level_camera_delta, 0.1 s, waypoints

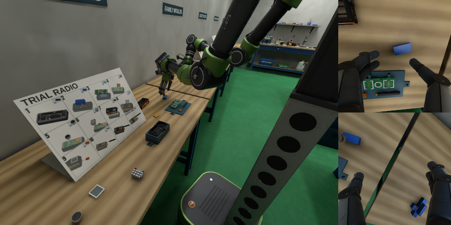R 99 340 1101, -36 92 17, -13 -23 96, 126, tips 0 -75 146, 12 74 147, -12 74 147. L 0 408 940, -7 99 15, 48 -9 87, 61, tips 0 40 146, 12 -39 147, -12 -39 147. Base. Camera 478, 3 52 85, 100 -6 0

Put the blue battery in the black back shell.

R500500500i500500500 L499509528485469490499t500500500 B500500500
